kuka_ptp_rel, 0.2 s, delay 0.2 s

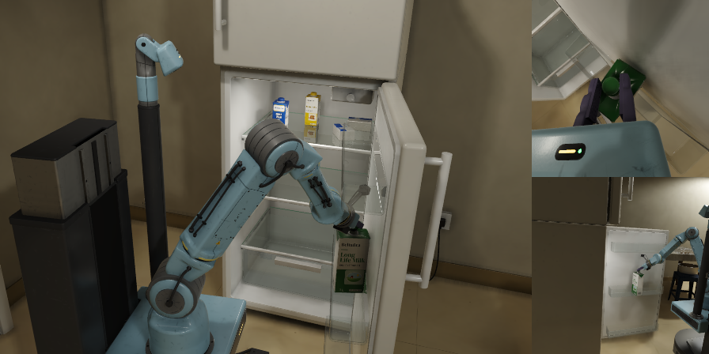R joints -4 28 43 122 19 -19 150, 475 381 723, 48 65 -59, 81 -59 1, 27. Torso joints 199. Base. Camera 416 -913 1401, -15 91 -39, 98 18 3

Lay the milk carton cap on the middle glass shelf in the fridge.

PTP_REL {A1 -5.06, A2 -0.22, A3 -0.66, A4 2.21, A5 3.92, A6 -3.75, A7 0.25}
GRIP(0.0)
